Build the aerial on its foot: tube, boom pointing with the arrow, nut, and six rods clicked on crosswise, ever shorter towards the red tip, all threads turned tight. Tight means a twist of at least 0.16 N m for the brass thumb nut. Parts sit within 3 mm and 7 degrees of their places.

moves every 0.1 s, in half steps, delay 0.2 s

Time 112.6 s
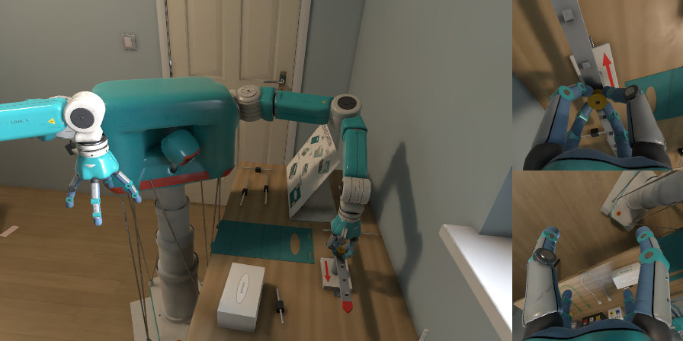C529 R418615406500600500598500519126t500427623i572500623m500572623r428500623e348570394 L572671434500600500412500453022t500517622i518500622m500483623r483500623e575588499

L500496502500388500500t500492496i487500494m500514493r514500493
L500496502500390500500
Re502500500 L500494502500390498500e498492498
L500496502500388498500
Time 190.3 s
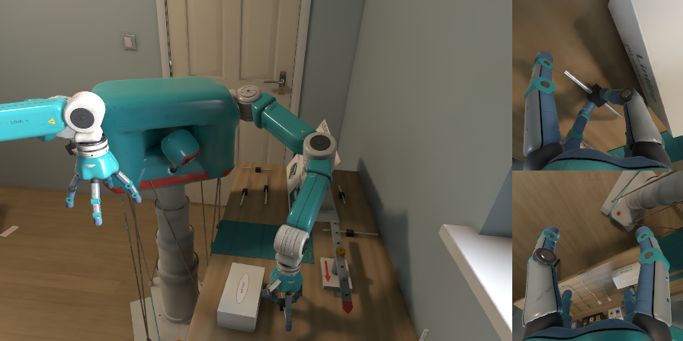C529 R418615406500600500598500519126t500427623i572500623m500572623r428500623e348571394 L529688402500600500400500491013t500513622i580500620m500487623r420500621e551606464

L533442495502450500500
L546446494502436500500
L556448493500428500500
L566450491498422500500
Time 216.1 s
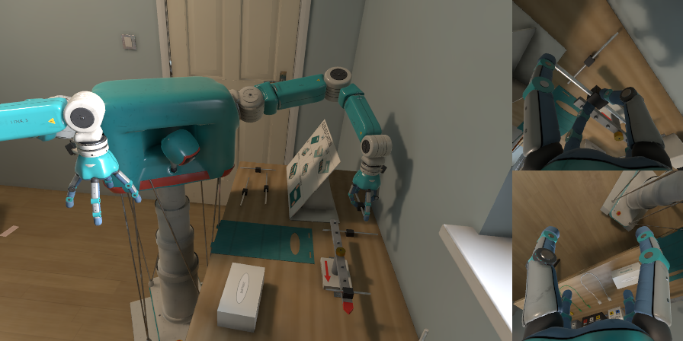C529 R418614406500600500598500519126t500427623i572500623m500572623r428500623e348570394 L595657472499600500600501491013t500513622i576500621m500486623r423500621e574575538

L458498400498594500500
L457498404500596500500
L455498403500596500500
L453498405498594500500
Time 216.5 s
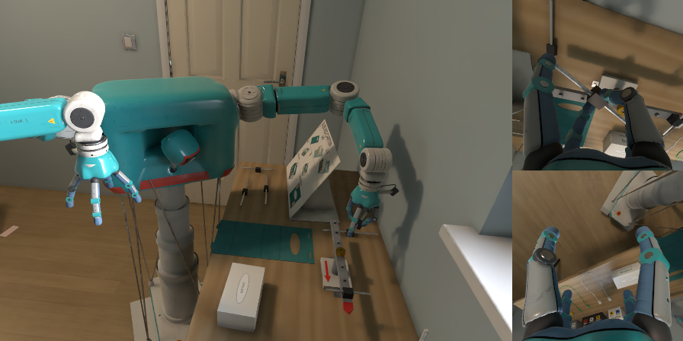C529 R418614406500600500598500519126t500427623i572500623m500572623r428500623e348571394 L587657449500600500576500434013t500513622i576500621m500486623r423500621e578582520

L455498407498590500500
L458502414500580500500
L461506418500560500500
L462512423498540500500t500471477m500541457
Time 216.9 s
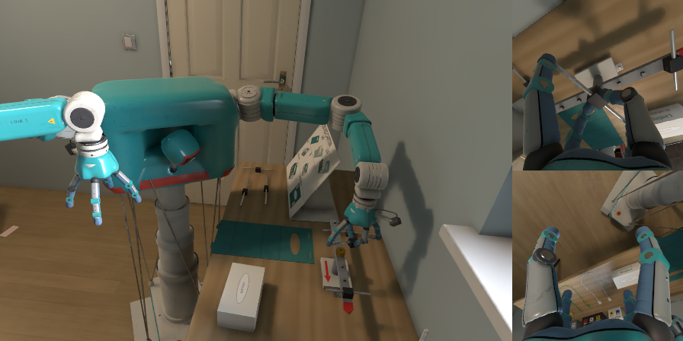C529 R418614406500600500598500519126t500427623i572500623m500572623r428500623e348571394 L577657428500600500516500401013t500513622i576500621m500486623r423500621e575588500

L468518436498522500500
L475524453
L486522473
L494516489
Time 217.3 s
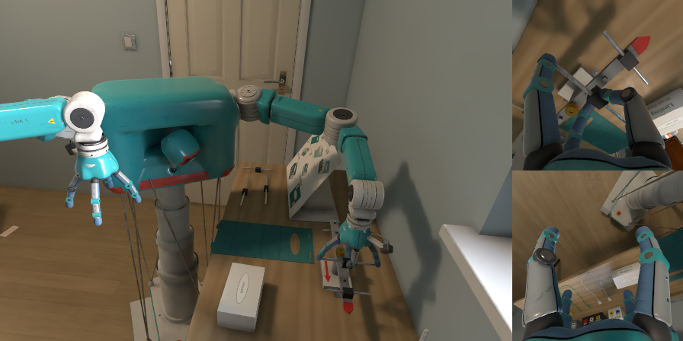C529 R418615406500600500598500519126t500427623i572500623m500572623r428500623e348571394 L570661412500600500489500401013t500513622i576500621m500487623r423500621e569593484

L498508500
hold
L500498502
hold
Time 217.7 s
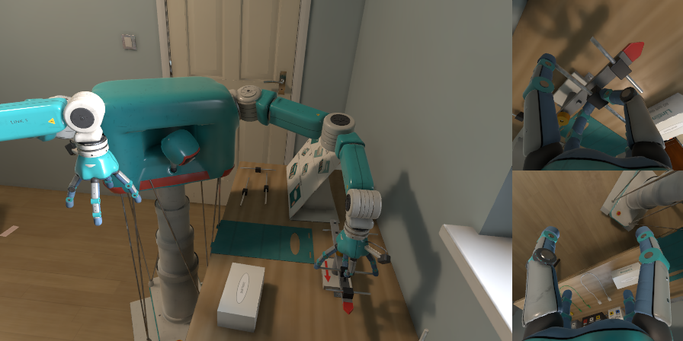C529 R418614406500600500598500519126t500427623i572500623m500572623r428500623e348571394 L569665409500600500489500401013t500513622i576500621m500487623r423500621e566596480

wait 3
L502498502
L502502500500498500500
L504506501
L502506502500498500500
L502506502
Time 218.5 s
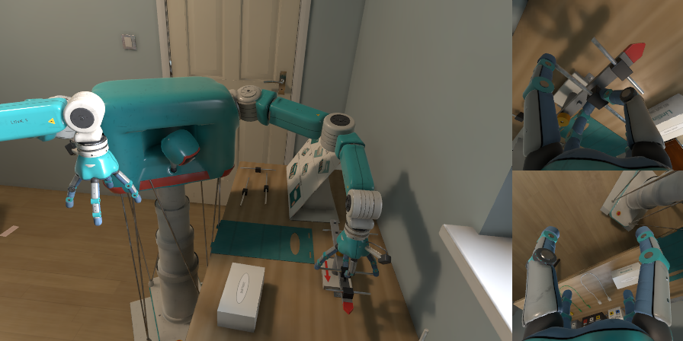C529 R418614406500600500598500519126t500427623i572500623m500572623r428500623e348571394 L569665409500600500490500400013t500513622i576500621m500487623r423500621e566596479

L500508500
L500510500
L500510502
L500508502
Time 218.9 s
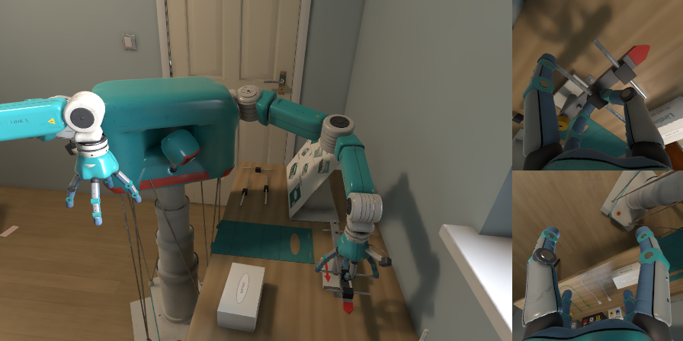C529 R418614406500600500598500519126t500427623i572500623m500572623r428500623e348571394 L570668409500600500491500400013t500513622i576500621m500487623r423500621e566597479

L500506502
hold
hold
hold
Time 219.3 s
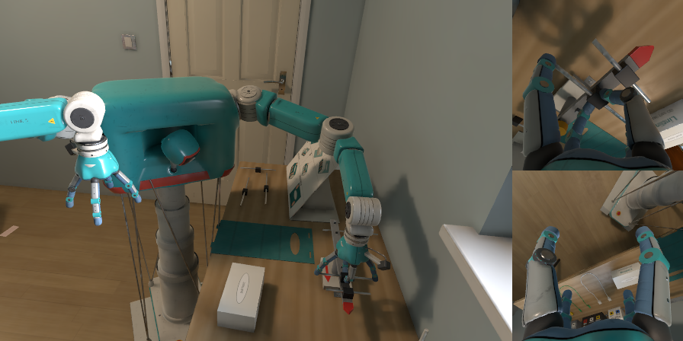C529 R418614406500600500598500519126t500427623i572500623m500572623r428500623e348571394 L570670409500600500491500400013t500513622i576500621m500487622r423500621e565599479

L500502502
L500506502
L500510502
L500514502
L500518502
